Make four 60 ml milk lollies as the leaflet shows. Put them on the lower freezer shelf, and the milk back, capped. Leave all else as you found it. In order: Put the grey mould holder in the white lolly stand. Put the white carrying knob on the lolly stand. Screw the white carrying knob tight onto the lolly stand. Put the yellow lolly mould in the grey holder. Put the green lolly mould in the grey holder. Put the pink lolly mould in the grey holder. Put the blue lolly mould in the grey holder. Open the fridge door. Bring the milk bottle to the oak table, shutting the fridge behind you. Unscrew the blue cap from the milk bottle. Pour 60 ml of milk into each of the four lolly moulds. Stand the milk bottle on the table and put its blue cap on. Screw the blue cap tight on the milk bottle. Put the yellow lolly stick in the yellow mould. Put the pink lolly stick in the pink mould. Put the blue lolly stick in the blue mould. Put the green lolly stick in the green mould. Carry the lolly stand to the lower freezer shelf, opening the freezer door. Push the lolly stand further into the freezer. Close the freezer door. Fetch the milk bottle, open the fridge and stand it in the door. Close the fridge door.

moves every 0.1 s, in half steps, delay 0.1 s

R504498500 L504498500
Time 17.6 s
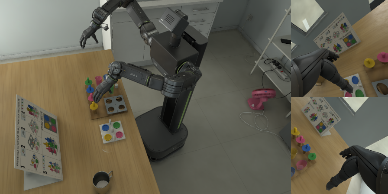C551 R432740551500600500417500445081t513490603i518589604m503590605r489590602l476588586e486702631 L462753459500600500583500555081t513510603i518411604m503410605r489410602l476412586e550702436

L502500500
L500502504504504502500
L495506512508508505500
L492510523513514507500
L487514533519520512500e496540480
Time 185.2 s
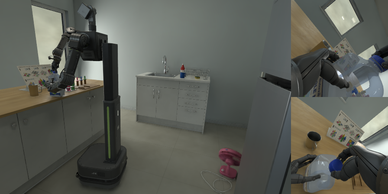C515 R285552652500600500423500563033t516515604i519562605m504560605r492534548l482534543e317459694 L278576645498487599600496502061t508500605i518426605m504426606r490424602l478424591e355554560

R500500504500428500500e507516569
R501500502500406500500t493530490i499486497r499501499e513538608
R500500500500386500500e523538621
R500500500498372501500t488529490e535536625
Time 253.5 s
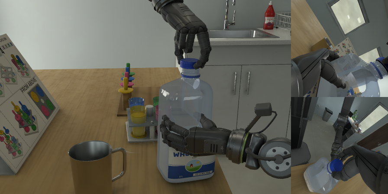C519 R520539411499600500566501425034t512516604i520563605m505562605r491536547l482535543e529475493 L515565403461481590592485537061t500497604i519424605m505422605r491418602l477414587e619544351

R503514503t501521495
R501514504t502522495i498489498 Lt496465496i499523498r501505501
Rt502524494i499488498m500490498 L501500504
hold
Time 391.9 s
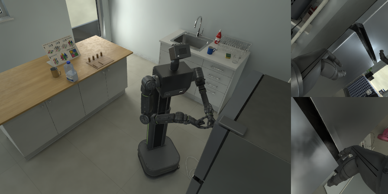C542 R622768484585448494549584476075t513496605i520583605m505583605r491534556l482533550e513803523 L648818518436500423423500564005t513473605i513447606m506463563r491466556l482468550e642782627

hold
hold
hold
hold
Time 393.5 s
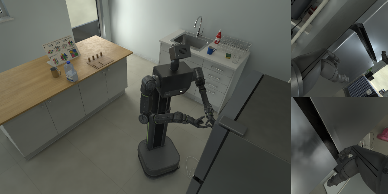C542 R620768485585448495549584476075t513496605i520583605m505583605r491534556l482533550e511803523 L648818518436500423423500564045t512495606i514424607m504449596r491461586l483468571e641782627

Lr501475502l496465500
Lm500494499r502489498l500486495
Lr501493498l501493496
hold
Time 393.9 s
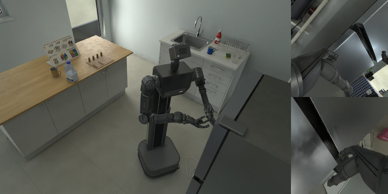C542 R620768485585448495549584476075t513496605i520583605m505583605r491534556l482533550e511803523 L648818518436500423423500564081t512511603i518411604m503412605r489413603l476416588e641782627

Rt500499500i499501500m500501500r500499502l500500501 Lm500499500r500498500
Rt500497499i499504500m499503500r500499515l501497508
Rt500495499i498505499m499505500r498516539l500504528 Ll500501500
Rt500495499i498504499m499506500r498544543l497530539
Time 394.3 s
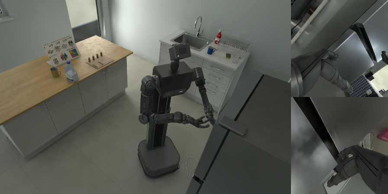C542 R620768485585448495549584476077t513494605i519585605m505584605r492532561l482532552e511803523 L648818518436500423423500564081t512511603i518411604m503411605r489410602l477412585e641782627

Rm499504500r498555527l492554526 Ll500501501
Rr500540507
Rl499524496
Rr500506499l501509496 Ll500499500
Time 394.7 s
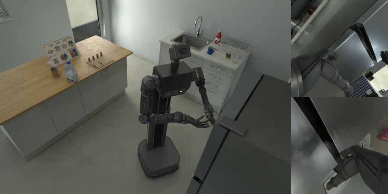C542 R620768485585448495549584476081t513490603i518589604m504589605r489584603l476578590e511803523 L648818518436500423423500564081t512511603i518411604m503410605r489410602l476413586e641782627

Rl501505497 B500499498
B498495491
B495488480
Rl499502499 B492481468
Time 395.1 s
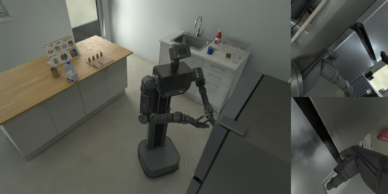C542 R618768484585448493549584475081t512490603i518589604m503590605r489590602l477586587e507803525 L646819516434500425425500566081t512511603i518411604m503410605r489410602l477413586e640782624

B489476457
R489498501 B486470447
B484465439
B482462433
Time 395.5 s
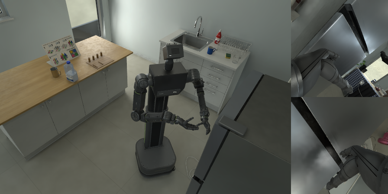C542 R595768478584448483546584470081t513490603i518589604m503590605r489590602l476588586e491803531 L627818507426500433433500574081t512511603i518411604m503410605r489410602l477413586e635782616

B480460428
B479458425
B480458424
B480458425
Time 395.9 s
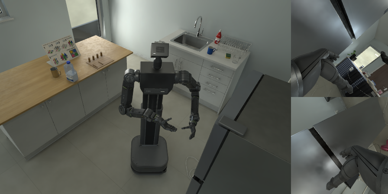C542 R553768475578448465538584461081t513490603i518589604m503590605r489590602l476588586e464803550 L591818497413500451451500587081t512511603i518411604m503410605r489410602l477413586e623782602

B481460429
B482463434
B484467441
B487471449
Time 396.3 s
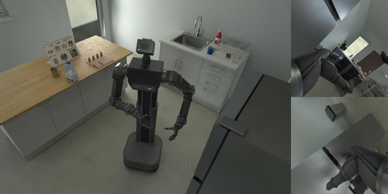C542 R511768482568448449529584453081t513490603i518589604m503590605r489590602l476588586e441803574 L552818494404501471471500596081t512511603i518411604m503410605r489410602l477413586e607782589

B490477459
B492483470
B495490482
B499495492
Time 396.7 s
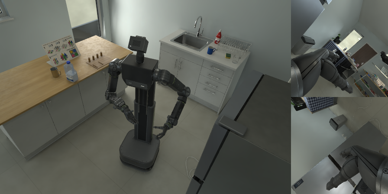C542 R487768490561448441522584450081t513490603i518589604m503590605r489590602l476588586e430803590 L530818497401501484484500599081t512511603i518411604m503410605r489410602l477413586e597782584

B502495492
B504490482
B506482470
B508475459
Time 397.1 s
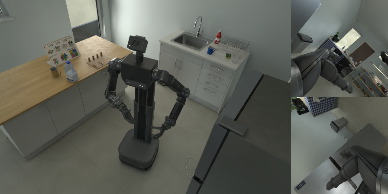C542 R482768491559448438520584449081t513490603i517589604m503590605r489590602l476588586e427803594 L525818496401500487487500599081t512511603i518411604m503410605r489410602l477413586e593782581

B509468449
B510463440
B511459433
B512457428
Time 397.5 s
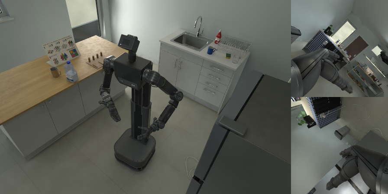C542 R445768499547448429511584446081t513490603i517589604m503590605r489590602l476588586e408803612 L488818496400500505505500600081t512511603i518411604m503410605r489410602l477413586e568782566

B513455425
B513454424
B512454425
B512456428
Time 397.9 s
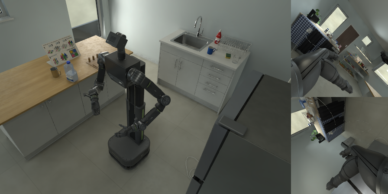C542 R408768514532448421500584445081t513490603i517589604m503590605r489590602l476588586e396803629 L450818503403500525525500597081t512511603i518411604m503410605r489410602l477413586e545782556

B511460434
B510465441
B509470449
B508475459
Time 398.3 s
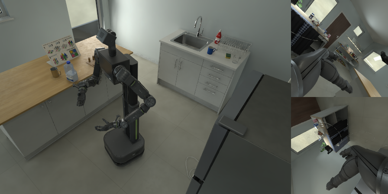C542 R373768538515448416489584446081t513490603i517589604m503590605r489590602l476588586e386803653 L412818519410501544544500590081t512511603i518411604m503410605r489410602l477413586e517782550

B506482471
B503490483
B502496492
B505497492
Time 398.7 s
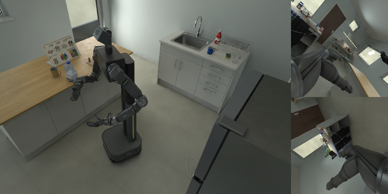C542 R359768551507448415484584447081t513490603i517589604m503590605r489590602l476588586e382803664 L396818528415501553553500585081t512511603i518411604m503410605r489410602l477413586e504782550

B510495482
B516491469
B523486458
B528482448
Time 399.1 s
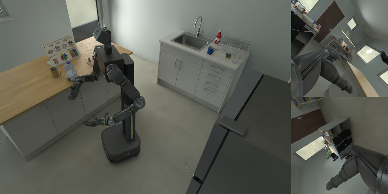C542 R353768555502448414480584449081t513490603i517589604m503590605r489590602l476588586e380803668 L388818530418500557557500582081t512511603i518411604m503410605r489410602l477413586e494782547

B532479439
B535477433
B537476428
B539474425
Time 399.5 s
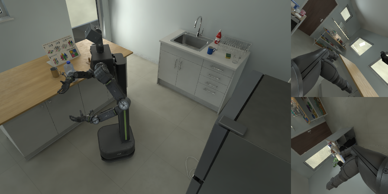C542 R323768575486448416472584453081t513490603i517589604m503590605r489590602l476588586e372803680 L354818544430500571571500570081t512511603i518411604m503410605r489410602l477413586e463782541

B540474424
B539474425
B537475429
B535477434
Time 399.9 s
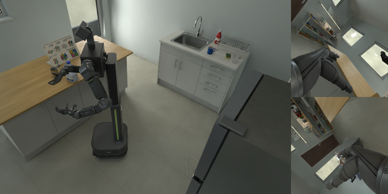C542 R294768607467448421462584461081t513490603i517589604m503590605r489590602l476588586e366803698 L317818570448500586586500552081t512511603i518411604m503410605r489410602l477413586e423782541

B531480440
B526483449
B522487459
B516490470
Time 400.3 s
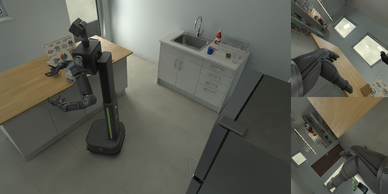C542 R277768637453448428455584468081t513490603i517589604m503590605r489590602l476588586e365803712 L292818596465500594594500535081t512511603i518411604m503410605r489410602l477413586e391782548

B510494481
hold
hold
R504498495502500501500 L503498500 B500500500
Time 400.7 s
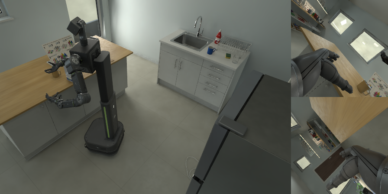C542 R273768648449448432453584471081t513490603i517589604m503590605r489590602l476588586e365803717 L285818606471501596596500529081t512511603i518411604m503410605r489410602l477413586e381782552

R500494500508500506500 L500500516500504500500
R493490505517500511500 L495502537500508500500
R489482507531500522500 L493504569500516500500
R489474504545502531500 L493506595500522500500t500499500i500501500
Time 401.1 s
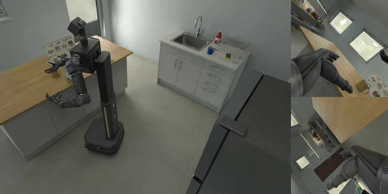C542 R273767647451449429450583475081t513490603i517589604m503590605r489590602l476588586e364803718 L285818608473500596596500527081t512511603i518411604m503410605r489410602l477413586e379783552

R490468502552502537500 L491506613500526500500
R490466500558502539500 L492506622500528500500t500498500i500501500m500501500r500501500
R490464500560500541500e441472532 L491506626497530500500t501500500l500499500
R489462501559500542500e438466532 L491508626497530500500m500501500
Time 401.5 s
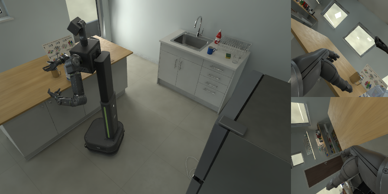C542 R271762646460466415432573503081t513490603i517589604m503590605r489590602l476588586e353799723 L284820629489499599599500511081t512509603i518412604m503411605r490411602l477413586e366790555

R489462501559500542500e438464532 L489508628497530500500t500501500
R489462501559502542500e440462526 L491508629497530500500t500499500m500501500r500501500
R491462498561502542500 L491506629498530499500t499500500r500500499
R491462498561502542500 L491506629498530499500
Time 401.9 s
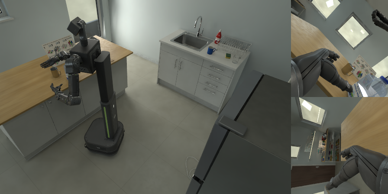C542 R268758646465486407417551523081t513490603i517589604m503590605r489590602l476588586e345794727 L282821649505500600600500495081t513510603i518412604m503412605r490411602l477413586e354794560

R491462498560500541500 L491506629497530500500
R491464498554500538500 L491506629499530502500t500499500r500500501l500501500e404514577
R494472498545500531500 L491506629499530502500r500500501e407508587
R498480499531500522500 L491506629497530500500r500501500l500501500e409502596
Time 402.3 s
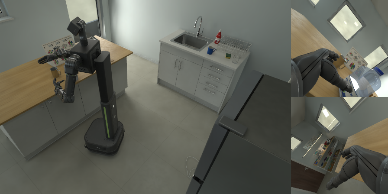C542 R266751645464514408408514537081t513490603i517589604m503590605r489590602l476588586e333785731 L280823675525499597597500475081t512509603i518412604m503412605r490411602l477414586e334798575

R501488498517500514500 L491506626497530500500r500501500l500501501
L491506619497528500500
R503498500502500501500 L493504595497522500500
L496502569497516500500l500499500
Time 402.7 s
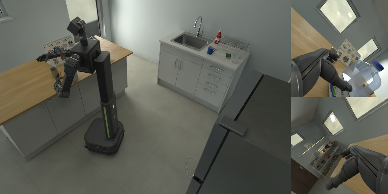C542 R266750645463521410408502539081t513490603i517589604m503590605r489590602l476588586e332783731 L279824694540499592592500460081t512509603i518412604m503412605r490412602l477414587e323798589

R503498500 L498500537
hold
L502498504499500502500
hold
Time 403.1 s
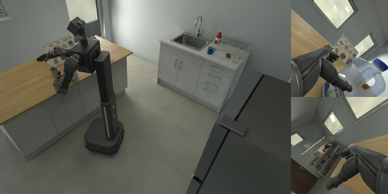C542 R266750645463521410408503539081t513490603i517589604m503590605r489590602l476588586e332783731 L278825703546500589589500454081t512509603i518412604m503412605r490412602l477414587e317796598

hold
L501500498
hold
hold
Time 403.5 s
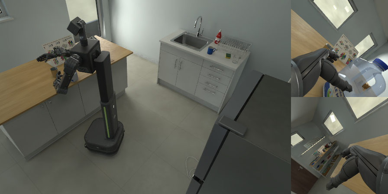C542 R265750645463521410408503539081t513490603i517589604m503590605r489590602l476588586e332783731 L278825703546500589589500454081t512509603i518412604m503412605r490412602l477414587e317796598

R503500497
hold
L503498500
hold
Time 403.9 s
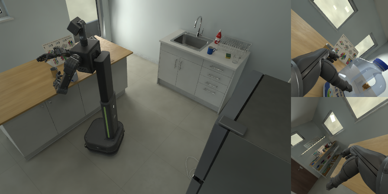C542 R265750645463521410408503539081t513490603i517589604m503590605r489590602l476588586e332783731 L278825703546500589589500454081t512509603i518412604m503412605r490412602l477414587e317796598

hold
hold
hold
L505498507
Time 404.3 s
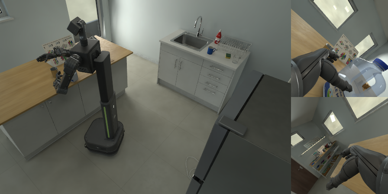C542 R265750645463521410408503539081t513490603i517589604m503590605r489590602l476588586e332783731 L278825703546500589589500454081t512509603i518412604m503412605r490412602l477414587e317796598

L509498515
L516498528
L521498538
L524498543
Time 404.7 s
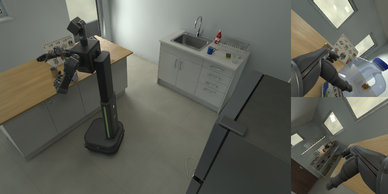C542 R265750645463521410408503539081t513490603i517589604m503590605r489590602l476588586e332783731 L279825705546500589589500454081t512509603i518412604m503412605r490412602l477414587e318796600

L524498543500498500500
L524498543
L524498540
L521498535500500500500
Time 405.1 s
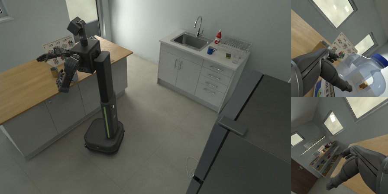C542 R265750645463521410408503539081t513490603i517589604m503590605r489590602l476588586e332783731 L284825714545500589589500455081t512509603i518412604m503412605r490412602l477414587e320797607

L517498529t500493501i500506501m500503500r500502500l500502501
L512498520t500491501i500508501m500505500r500505500l500504502
Lt500491501i500507501m500505500l500504502
Lt500498500i500506500m500505500r500505500l500505502
